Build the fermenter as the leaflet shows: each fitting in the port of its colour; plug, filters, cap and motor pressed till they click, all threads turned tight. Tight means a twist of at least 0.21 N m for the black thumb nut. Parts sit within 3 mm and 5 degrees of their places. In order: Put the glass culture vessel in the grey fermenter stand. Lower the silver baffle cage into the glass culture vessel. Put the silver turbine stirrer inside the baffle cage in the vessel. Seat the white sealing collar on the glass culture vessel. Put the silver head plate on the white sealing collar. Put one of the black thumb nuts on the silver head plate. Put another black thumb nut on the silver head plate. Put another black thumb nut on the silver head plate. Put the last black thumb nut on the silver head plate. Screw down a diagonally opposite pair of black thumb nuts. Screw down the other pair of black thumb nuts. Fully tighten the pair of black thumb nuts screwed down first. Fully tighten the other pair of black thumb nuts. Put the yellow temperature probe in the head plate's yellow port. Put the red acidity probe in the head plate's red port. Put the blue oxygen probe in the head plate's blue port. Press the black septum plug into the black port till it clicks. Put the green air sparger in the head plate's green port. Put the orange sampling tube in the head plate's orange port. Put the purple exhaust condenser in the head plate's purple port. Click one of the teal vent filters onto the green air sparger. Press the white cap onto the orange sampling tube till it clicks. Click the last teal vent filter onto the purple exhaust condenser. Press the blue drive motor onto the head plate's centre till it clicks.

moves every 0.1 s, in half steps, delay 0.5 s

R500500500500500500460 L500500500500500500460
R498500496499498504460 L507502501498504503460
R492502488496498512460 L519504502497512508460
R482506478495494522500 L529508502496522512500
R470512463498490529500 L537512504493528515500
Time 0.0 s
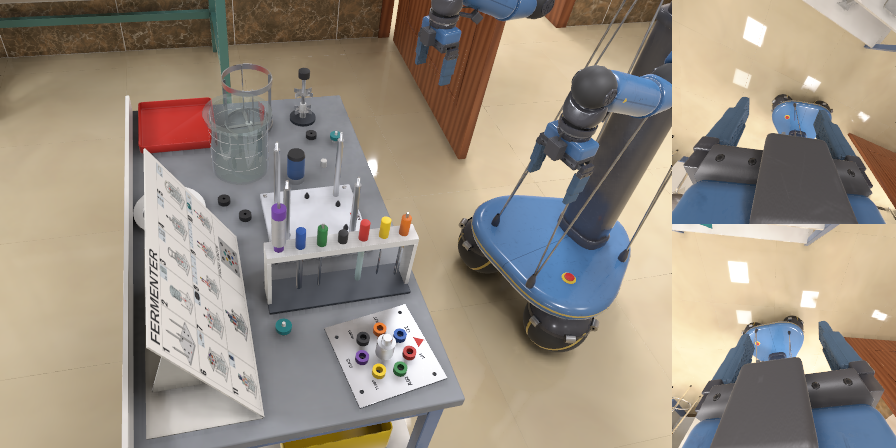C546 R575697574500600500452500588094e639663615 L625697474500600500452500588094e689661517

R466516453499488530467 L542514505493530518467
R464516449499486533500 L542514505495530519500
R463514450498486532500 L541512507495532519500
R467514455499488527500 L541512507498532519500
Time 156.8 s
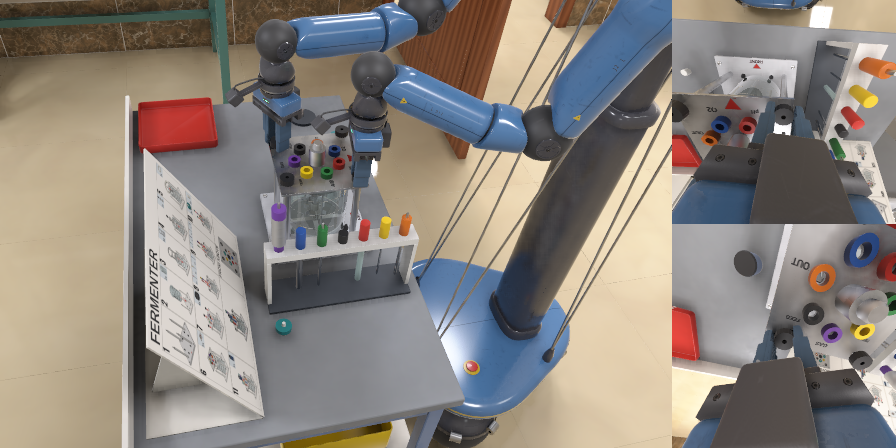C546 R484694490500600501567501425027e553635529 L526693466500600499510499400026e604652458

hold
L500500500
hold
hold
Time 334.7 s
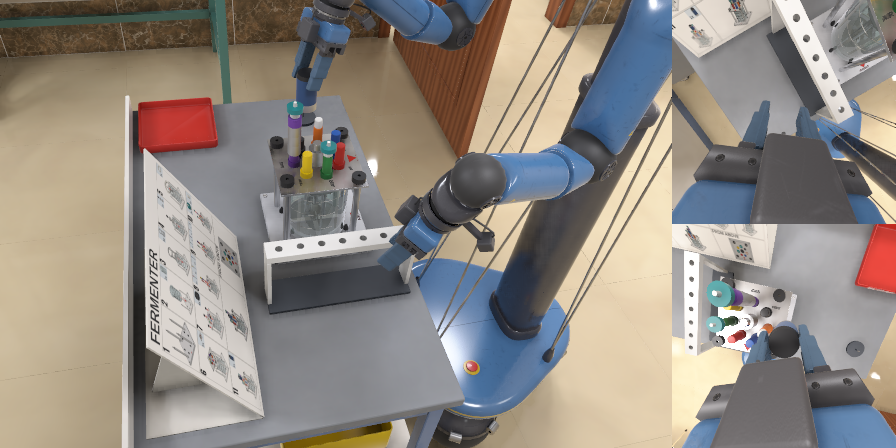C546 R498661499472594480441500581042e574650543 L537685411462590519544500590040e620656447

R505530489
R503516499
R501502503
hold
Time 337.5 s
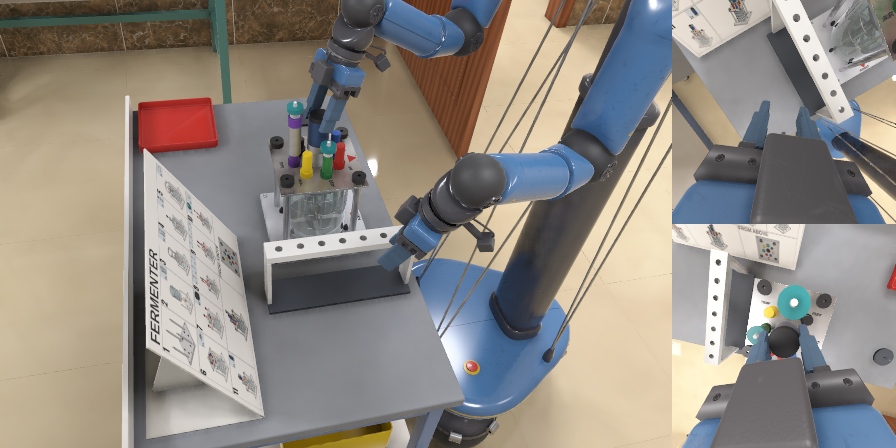C546 R504671479471594479441500581042e577650537 L537685411462590519544500590040e620655447

R503522499
hold
hold
hold
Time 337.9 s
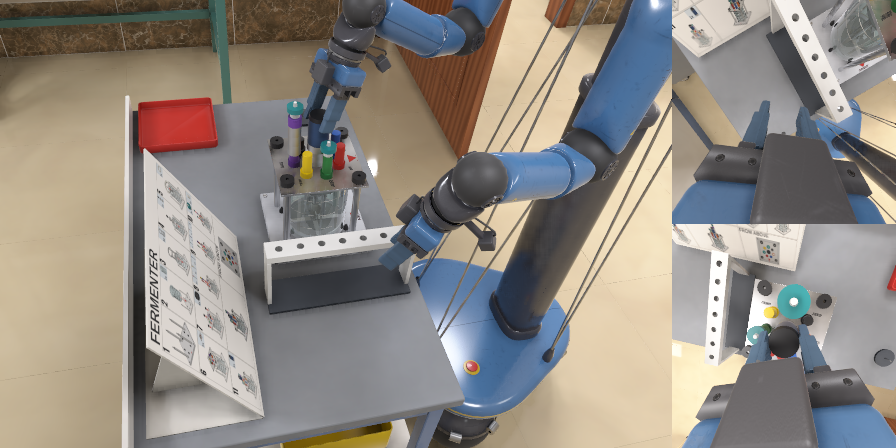C546 R504671479471593479441500581042e577650537 L538685411462590519544500590040e620655447

R503516499502500496510
R503510499502500496509
R503508499
hold
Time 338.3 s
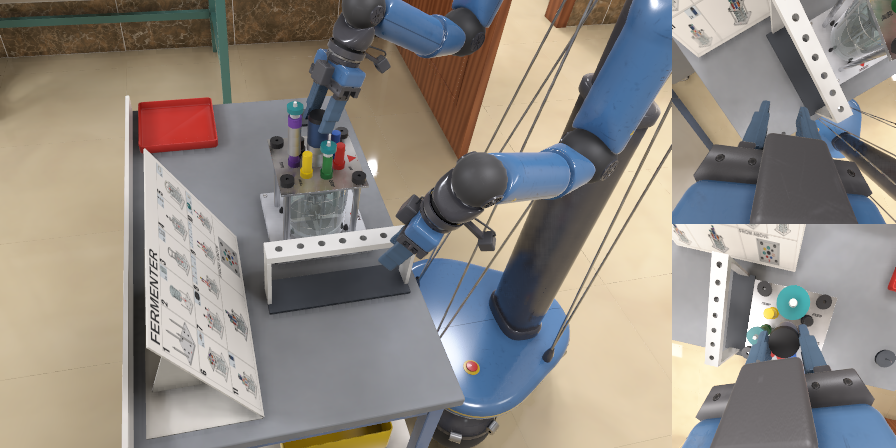C546 R504672479470593478441500581042e577650537 L537685411462590519544500590040e620655447

hold
hold
hold
hold
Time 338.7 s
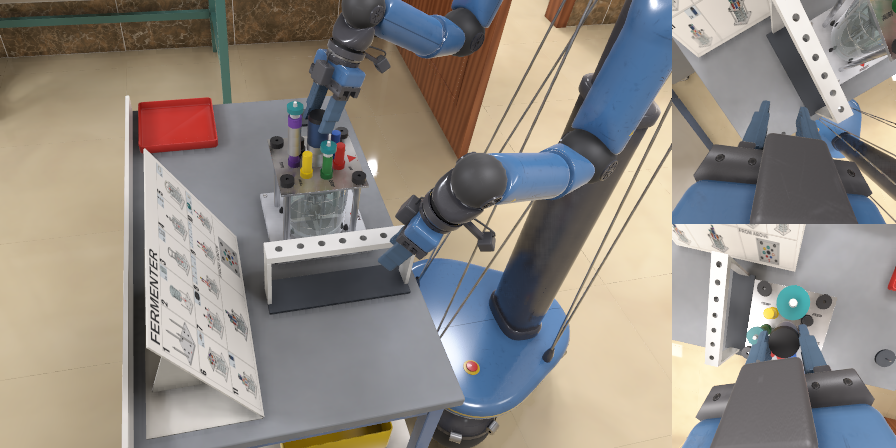C546 R504673479471593479441500581051e577650537 L537685411462590519544500590040e620656447

hold
hold
hold
hold
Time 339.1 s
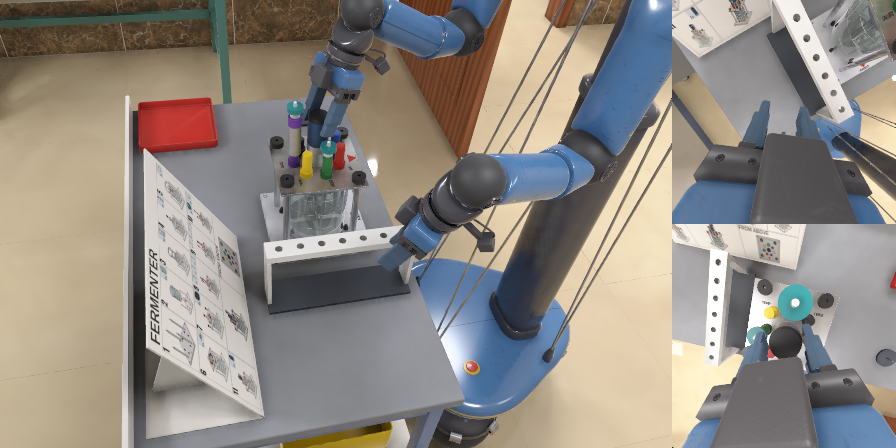C546 R504673478472594479441500581051e577650537 L537685411462590519544500590040e620656447

R508474506500498500510
R511450514
R508450532499496502500
R500464553499494502500
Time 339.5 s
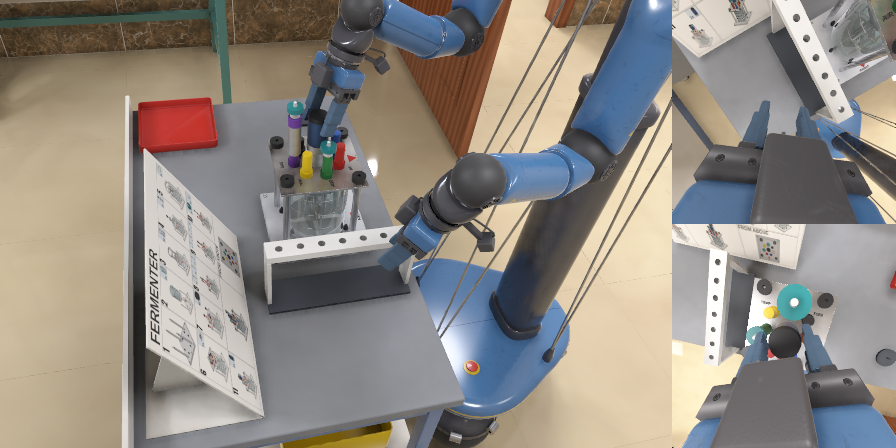C546 R504673479472594479441501581051e577650537 L537685411462590519544500590040e620656447

R496488577499490502500
R495510594499488502500
R496526603499490502500
R496532601498490504500
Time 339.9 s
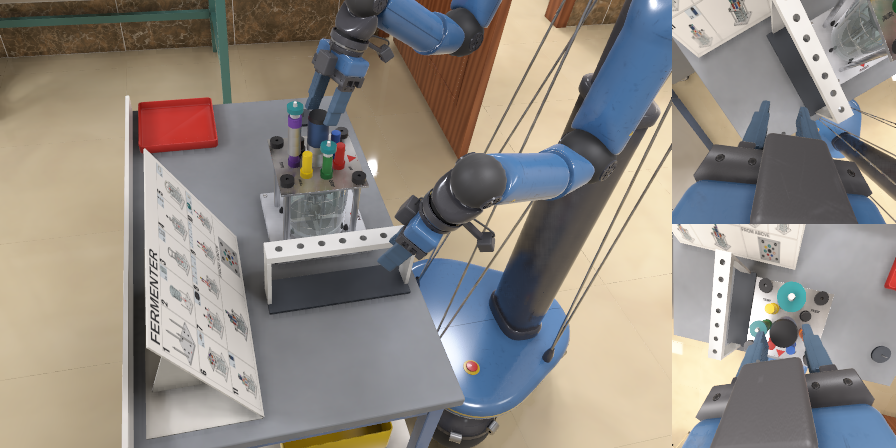C546 R506666481472594478440500580053e577650537 L537685411462590519544500590040e620656447

R495536599498488504500
R495536599499488502500
R495536599499490502500
R495538599499490502500
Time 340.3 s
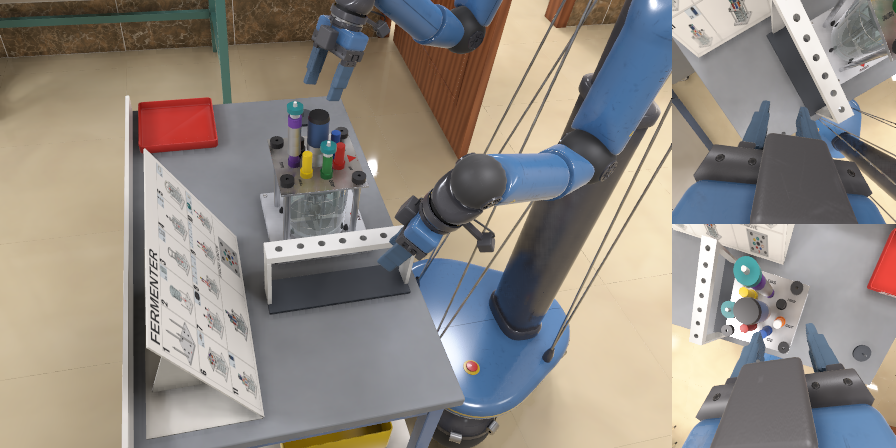C546 R505665499472593475434500575061e580652545 L537685411462590519544500590040e620656447

R496538601499488502500
R495536599499490502500
R497534591499490502500
R497530580499492502500
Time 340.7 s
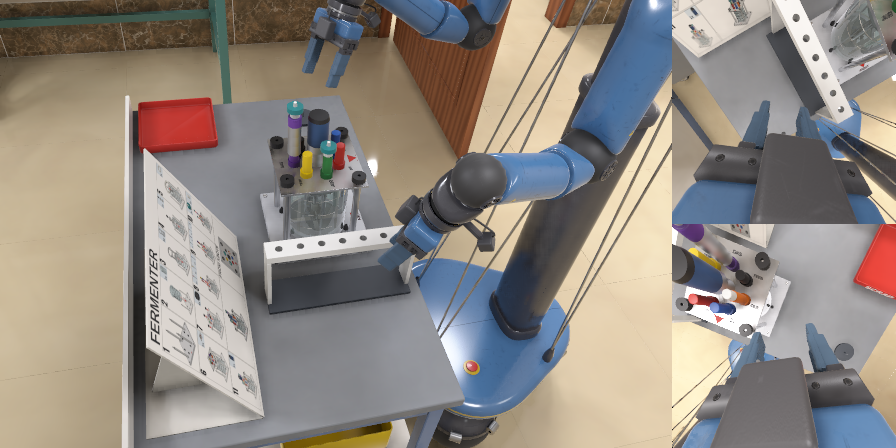C546 R504672521473592471428500569061e588655554 L537685411462590519544500590040e620656447

R496522562499494502500
R497514540
R500508520502498501500
hold
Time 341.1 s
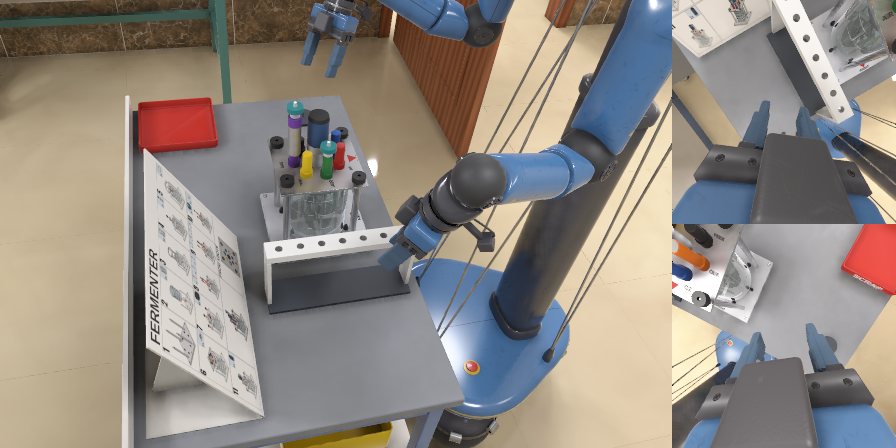C546 R503682545474591467421500562061e593656560 L537685411462590519544500590040e620656447

R500500500
R500498500
hold
hold
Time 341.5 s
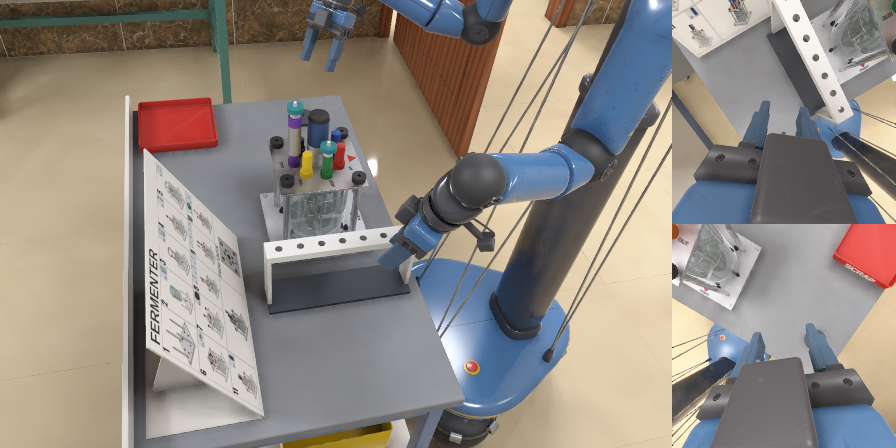C546 R502685555475590465419500559061e592656561 L537685411462590519544500590040e620656447

hold
hold
hold
hold
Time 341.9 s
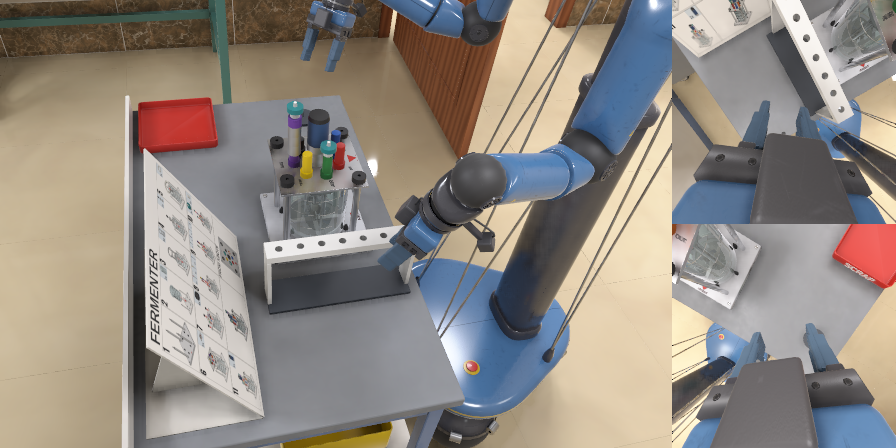C546 R502685555475590466419499559061e592656561 L537685411462590519544500590040e620656447

hold
hold
hold
hold
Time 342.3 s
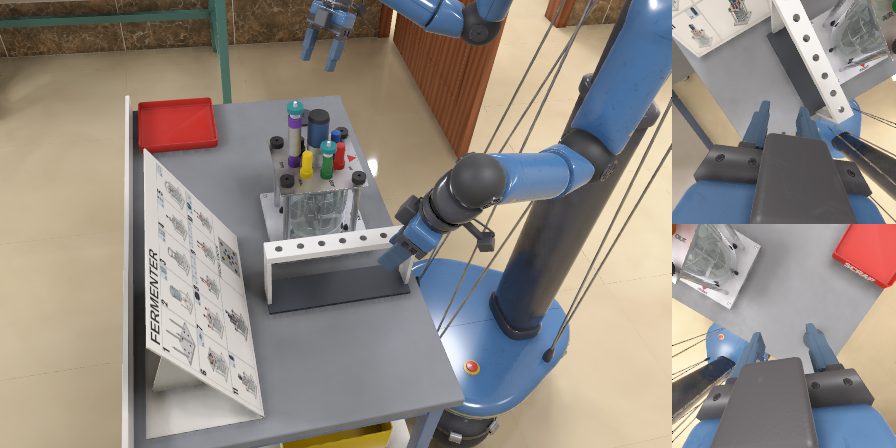C546 R502685555475591466419499559061e592656561 L537685411462590519544500590040e620656447

hold
hold
hold
hold
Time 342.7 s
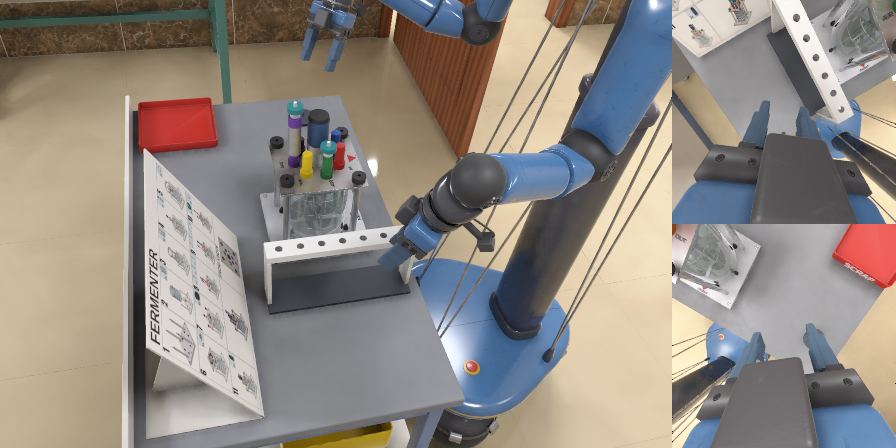C546 R502685555475591466419499559061e592656561 L537685411462590519544500590040e620656447

done
